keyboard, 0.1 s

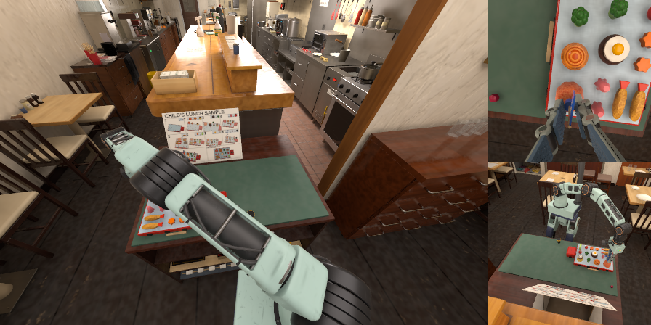R -406 602 420, 0 100 0, 54 0 -84, 17. Base. Camera 707, 0 71 70, 100 0 0

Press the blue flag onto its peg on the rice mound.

> f4 x16
